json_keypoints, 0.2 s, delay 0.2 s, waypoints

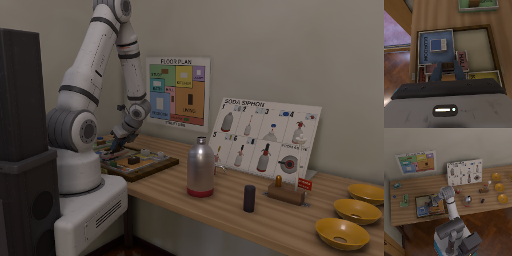R 468 98 72, 22 60 -77, 94 -35 0, 27. Base. Camera -632 -532 422, 94 26 -21, 27 -96 2
{"arm": {"points": [441.4, 26.2, 164.5, 446.4, 106.2, 72.3, 490.4, 89.8, 72.3]}, "base": [0.0, 0.0, 0.000]}

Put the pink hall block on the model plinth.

{"arm": {"points": [442.5, 26.2, 162.4, 460.1, 101.5, 70.1, 478.8, 94.4, 70.1]}, "base": [0.0, 0.0, 0.001]}
